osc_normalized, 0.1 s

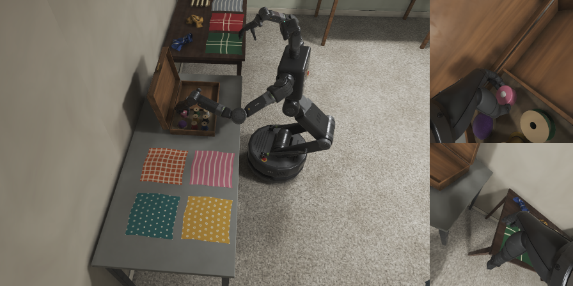R 421 -301 1042, 0 1 -100, 98 17 0, 96, tips 15 -12 123, 21 106 124, 4 106 125, -13 107 122, -28 104 102. L 659 422 851, 0 0 -100, -100 9 0, 42, tips 15 -18 125, 24 -76 125, 7 -74 125, -10 -42 56, -22 -41 51. Base. Camera -55 1702 2336, 22 -58 -78, -94 -34 -2

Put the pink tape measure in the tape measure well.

[0.000, 0.000, 0.000, 0.000, 0.000, 0.000, -1.00, 0.000, 0.000, 0.000, 0.000, 0.000, 0.000, 0.000, 0.000, 0.000, 0.000, 0.000, 0.000, 0.000, 0.000, 0.000, 0.000, 0.000, -0.016, 0.000, 0.000, 0.000, 0.43, 0.000, 0.000, 0.000, 0.000, 0.000, 0.000, 0.000, 0.000, 0.000, 0.000, 0.000, 0.000, 0.000, 0.000, 0.000, 0.000, 0.000, 0.000]
